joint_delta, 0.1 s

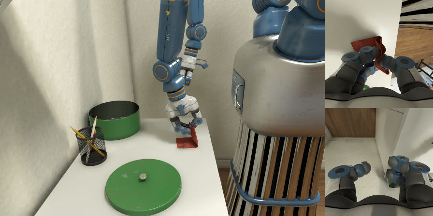R joints -13 51 -24 134 -28 -21 -66, 379 -149 135, 26 17 -95, -2 98 17, 30, tips 0 -27 108, 15 26 110, -16 26 110. L joints 1 66 -6 105 -31 31 30, 363 150 60, -32 0 -95, -95 -2 32, 0, tips 0 8 109, 16 -8 112, -16 -7 111. Torso joints 328. Camera 386 840 424, 9 -92 -39, -100 -8 -4

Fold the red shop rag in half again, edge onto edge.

R499500500500500500500501t500501500i500500500m500499500 L540552540380535634445500t500494495i500505496m501505496
